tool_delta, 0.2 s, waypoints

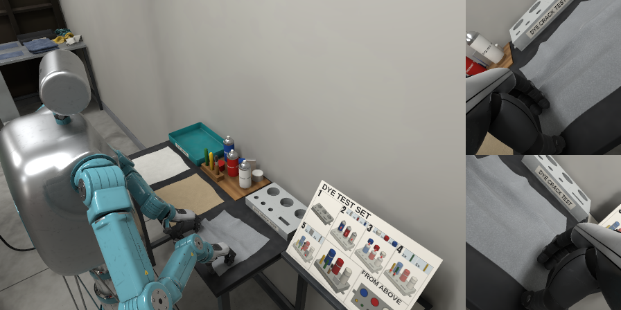R -90 1023 786, 1 100 1, 79 -2 62, 46, tips 15 16 124, 21 77 125, 4 78 125. L -214 1023 945, 2 100 1, -79 2 -61, 45, tips 15 -17 124, 21 -77 125, 4 -77 125. Base. Camera 1038, -2 57 82, 100 4 0

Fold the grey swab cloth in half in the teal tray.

R499499504499500500480t500512500i500489500m500488500 L499500504500500500491t500498500i500503500m500503500
